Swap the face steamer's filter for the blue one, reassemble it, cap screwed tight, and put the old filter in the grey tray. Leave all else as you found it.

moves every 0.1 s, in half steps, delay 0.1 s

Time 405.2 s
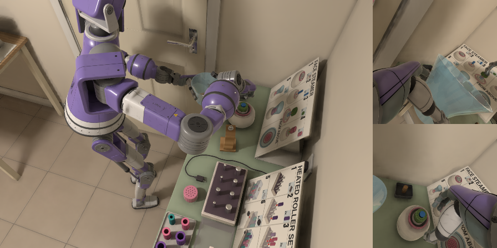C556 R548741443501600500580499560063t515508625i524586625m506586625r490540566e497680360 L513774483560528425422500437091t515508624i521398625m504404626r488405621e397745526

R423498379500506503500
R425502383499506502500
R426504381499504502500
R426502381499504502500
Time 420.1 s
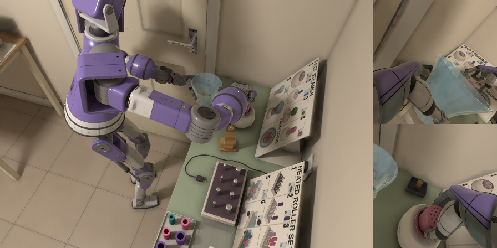C556 R556764454500600500559500581053t515513625i524581626m506581625r490540566e505688376 L513774483560528425422500437091t515508624i521398625m504404626r488405621e397745527

Rt503535490i498482497m500482495
R500500500500510500500t503538489i498482497m500481495r500500497
R500500500499534502500t503537489r500500497e494518495
R500502500499562502500t502535490i498483497m500482495
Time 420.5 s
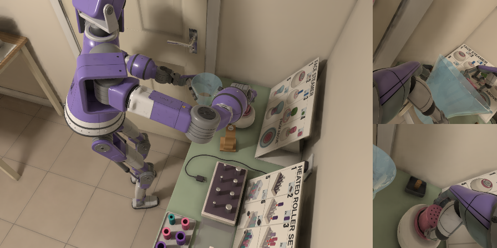C556 R556764454500600500563500578049t515515624i524579625m506579625r490540562e505688376 L513774483560528425422500437091t514508624i521398626m504404626r488405621e397745527

R500502500500584500500t502531492i498485497m500484495r500500497
R502502501501598498500t502526494i498487498m500486496
R502502501500602500500t502522495i498489498m500488497r500501497
R502502501498602499500t502520496i498491499m500489498e511528566 Lt503482504
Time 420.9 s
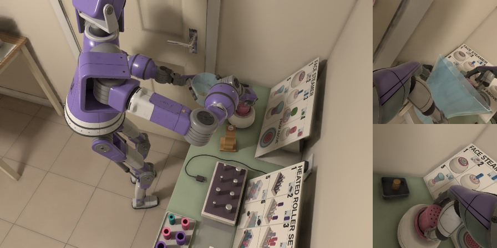C556 R556764454500600500592500538049t515515624i524579625m506579625r490540559e503695378 L513774483560528425422500437091t514508624i521398626m504404626r488405621e397745527

R500502500498602499500m500490498
R500502500498598499500t502523496m500489498r499501499
R500502500499586502500t502526495i499489498m500488497e507518580
R500502500499570502500t502529494i499488498m500487497r500501499e509502569
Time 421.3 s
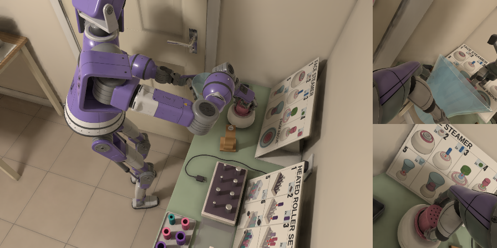C556 R556765454500600501593500462050t515514624i524579625m506579625r490542557e505701392 L513774483561528425422500437092t515508624i521398625m504404626r488405621e397745527

R500502500499554502500t502530494i499487498m500486497r500501499
R500502500497540500500m500486496
R498502499499534502500
R498502499500532500500t504528494i498488498
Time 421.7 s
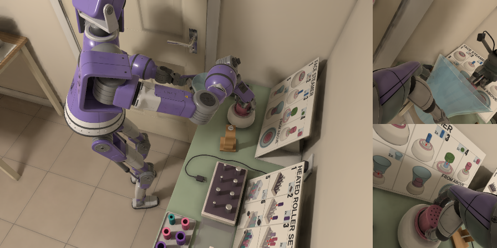C556 R556765454500600500573500432049t514514624i525578625m506579625r490543556e506702403 L513774483561528425422500437092t515508624i521398625m504404626r488405621e397745527

R498502499500534500500
R498502499500534500500t505527495i498489499m499487497 Lt500482503
R500502500499532502500
R500502500499532502500
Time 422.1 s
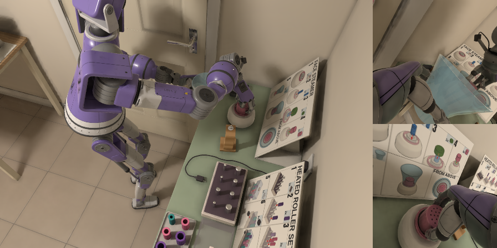C556 R556765454500600501555500417049t513514624i525578625m507579625r490543556e506703409 L513774483561528425422500437091t515508624i521398625m504404626r488405621e397745527

R500500500500498500500t508526495i497489498
hold
Rt511526495
hold
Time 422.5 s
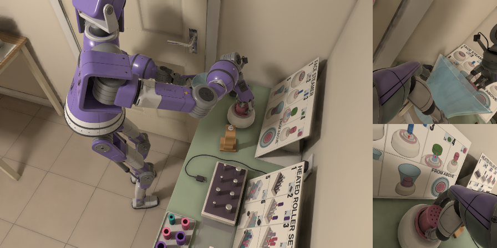C556 R556765454500600500554500416049t513514624i524578625m506579625r490543556e505703411 L513774483560528425422500437091t514507624i521398625m504404626r488405621e397745527

hold
Rt507524495i498490498m500488497
Rt503511499i499495500m500494499
Rt500499500i500501500m500500501 Lt502482503i499508502
Rt500499500m500501500
R500500500t501499500i500502500m500502500
Rt501499500i500502500m500502499
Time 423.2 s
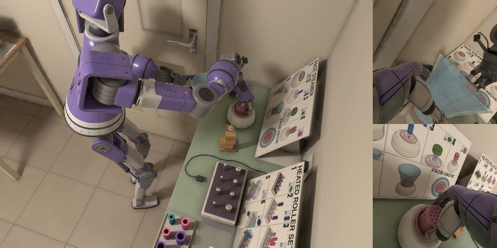C556 R556765454500600500554500416053t513512624i525580625m506581626r490543556e505703411 L513774483560528425422500437091t514507624i520398625m503404626r488405621e397745527

Rt501497500i500504500m500504500
Rt501493500i500506500m500506500r500498504
Rt501495500i499504500m500504500r500499505
Rt501498500m500501500r500500507
Rr500499506
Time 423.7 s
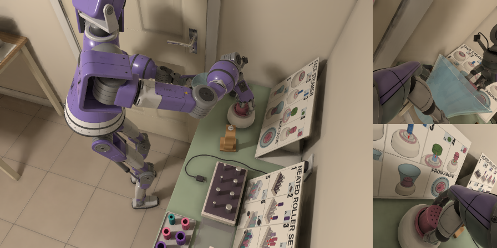C556 R556765454500600500554500416064t514507624i524586625m506586625r490541559e505703411 L513774483560528425422500437091t514507624i520398625m503404626r488405621e397745527

Rr500499505
hold
hold
hold
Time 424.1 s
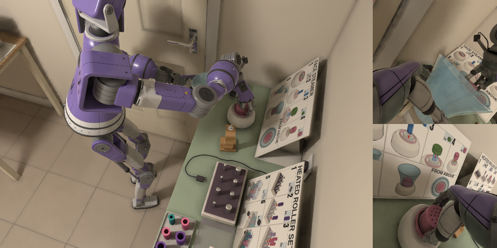C556 R556765454500600500554500416064t515507624i524586625m506586625r490541565e505703411 L513774483560528425422500437091t514507624i520398625m503404626r488405621e397745527

R500496500
R500492500t500499500i500501500m500501500
R500476500t500497500i500503500m500504500 L505480497500498500500
R500456500 L512454492500496500500
R493440484500494500500 L520424488500492500500
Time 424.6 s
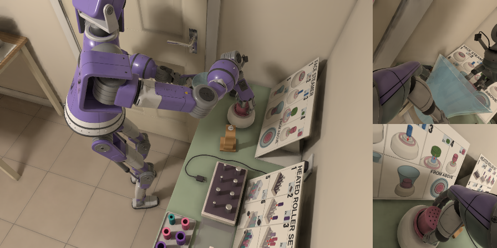C556 R556761454500600500554500416067t514506624i524588625m506588625r490541566e506703410 L514771483561528426423500436091t514507624i520398625m503404626r488405621e397745528

R480438461500486500500i500501500e510472431 L524406483500490500500
R467444427500474500500e502472386 L533398472500488500500
R454456398500462500500e487474353 L542404464500486500500
R445468381499456502500e468474336 L556432456500484500500
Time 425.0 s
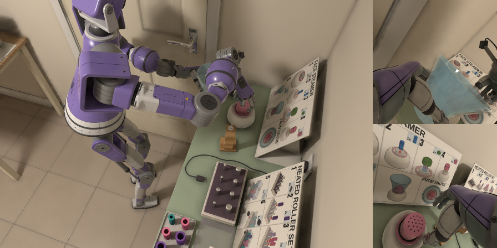C556 R551749444501600500565500424070t515504624i524589625m506590625r490541566e507697397 L520753479567528431428500430091t514507624i520398625m503404626r488405621e406742536

R443468379499456502500 L571464447498484499500
R444468385500456503500 L581488442498482499500e577528408
R447470388500458503500 L585498440500482497500e576520400
R455476409499466502500 L582502440500482497500e572510399
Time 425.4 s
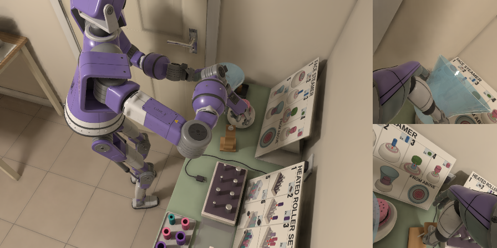C556 R540743420501600501585500447070t515504624i524589625m506590625r490541566e498691365 L535746468575527439437499422091t514507624i520398625m503404626r488405621e421747523

R466482434499474502500 L583504441498482499500e570500394
R482492465499486502500 L570504451498484499500e559492411
R494496485 L557504461500486500500e549488429
L534506476500492500500
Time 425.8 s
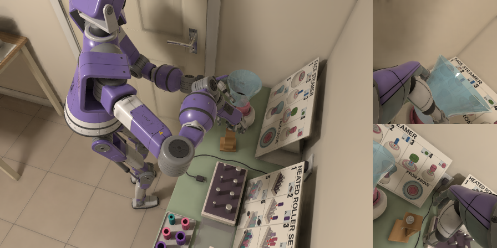C556 R534740408501600500592499461070t515504624i524589625m506590625r490541566e485685347 L550747457581526448446500416091t514507624i520398625m503404626r488405621e435748503

R500500500502500501500 L515502491500496500500
hold
R500500500500500500500
hold
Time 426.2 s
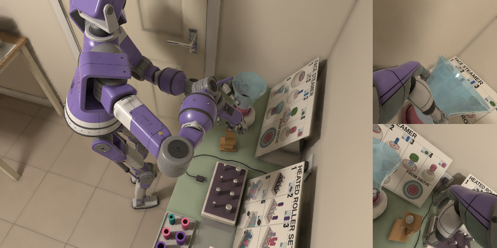C556 R534740408500600500592500461070t515504624i524589625m506590625r490541566e484685347 L554747456583526450449500414091t514507624i520398625m503404626r488405621e439746498

L501514498498500496500e501500506
L500530497495500491500e503498513
L498546499495500491500e500498510
L498550499e499500502
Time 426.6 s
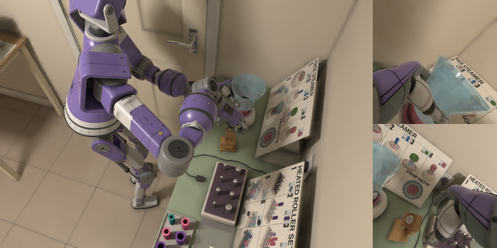C556 R534740408500600500592500461070t515504624i524589625m506590625r490541566e485685347 L554751455584521450449500414091t514507624i520398625m503404626r488405621e439746499

L498546499
L498536499
L500526500
L500524500500500500500
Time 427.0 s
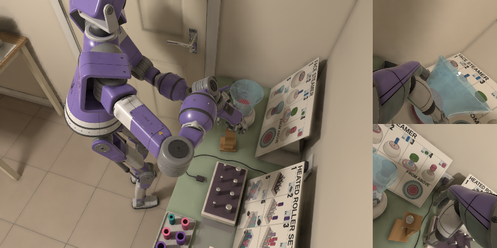C556 R534740408500600500592500461070t515504624i524589625m506590625r490541566e485685347 L554759455584520450449500414091t514507624i520398625m503404626r488405621e439746498

L500514500
hold
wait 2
L500502500500500500500t500484503i500507502m500504501
Lt500493502i500503501m500502500
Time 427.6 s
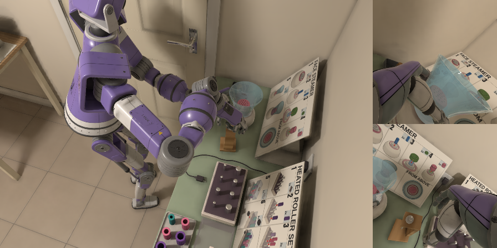C556 R534740408500600500592500461070t515504624i524589625m506590625r490541566e484685347 L554762455584520450449500414091t514507624i520398625m504404626r488405621e439746498

L500500500t500501500i500499500m500499500
Lr500499500
Lt500501500i500498500m500498500r500498500
Lt500501500i500498499m500498500r500497500
Lt500503499i500496498m500496500r500495500
